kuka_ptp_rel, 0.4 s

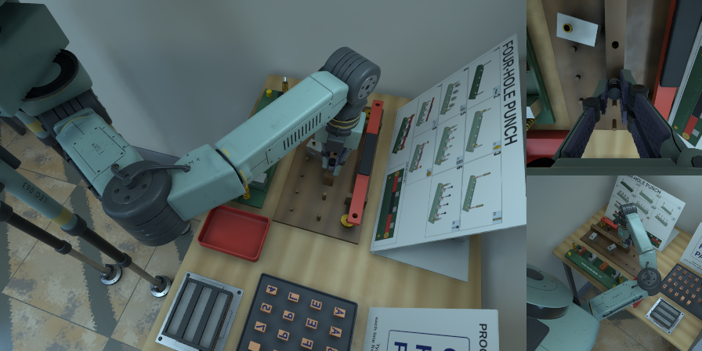R joints 42 103 -86 91 -77 94 -33, 767 39 80, 0 0 -100, 99 -14 0, 14. Torso joints 593. Base. Camera 729 -376 687, -15 50 -85, 98 18 -7

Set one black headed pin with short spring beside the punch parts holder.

PTP_REL {A1 0.06, A2 -0.51, A3 -0.54, A4 0.35, A5 -0.50, A6 -0.58, A7 0.13}
GRIP(0.0)
